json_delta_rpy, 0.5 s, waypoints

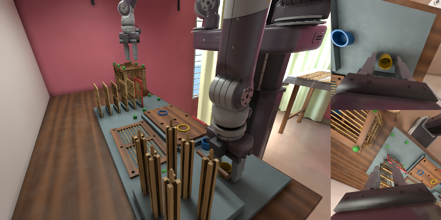R 371 -411 1047, 0 0 -100, -71 71 0, 34. L 364 252 819, -16 0 -99, -1 100 0, 52. Base. Camera 650 434 1137, -45 -79 -43, -86 51 -3

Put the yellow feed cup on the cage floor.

{"right": {"position": {"x": -0.2, "y": 0.0, "z": 0.0}}, "left": {"position": {"x": -0.7, "y": -0.7, "z": -0.9}, "grip": 0.13}, "base": {"forward": 0.0, "left": 0.1, "turn_left": 0.0}}
